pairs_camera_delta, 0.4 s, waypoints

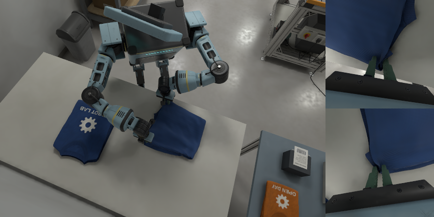R -107 192 1163, 0 45 89, 92 34 -17, 13. L 26 -43 1282, 9 47 88, -92 -31 25, 20. Base. Camera 1159, 4 -42 -91

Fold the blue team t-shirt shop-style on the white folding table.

R: position x=+4 y=+2 z=+0 grip=-5 | L: position x=+6 y=+3 z=+2 rotation rx=-0.1 ry=+0.7 rz=-0.3 grip=-11 | base forward=+0 left=+0 turn_left=+0.0
